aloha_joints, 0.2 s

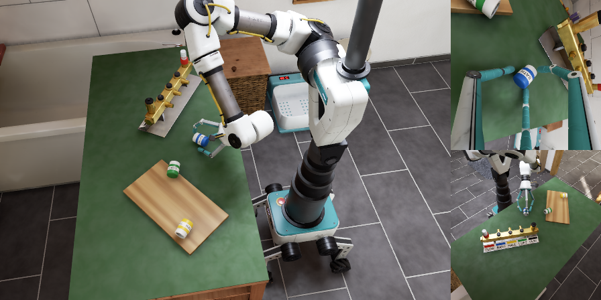R joints 121 0 -125 126 -103 91 42, 424 -102 887, 55 -47 -69, -29 -88 36, 59, tips 0 -36 200, 31 18 200, -31 18 200. Torso joints 298. Base. Camera 446 681 1891, -8 -58 -81, -99 15 -1
[2.120, -0.002, -2.189, 2.200, -1.790, 1.580, 0.737, 0.34, 0.000, -0.036, 0.200, 0.031, 0.018, 0.200, -0.031, 0.018, 0.200, 0.298, 0.000, 0.000, 0.000]

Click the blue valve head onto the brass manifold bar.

[2.120, -0.001, -2.190, 2.200, -1.791, 1.580, 0.737, 0.31, 0.000, -0.032, 0.200, 0.027, 0.016, 0.200, -0.028, 0.016, 0.199, 0.298, 0.000, 0.000, 0.000]
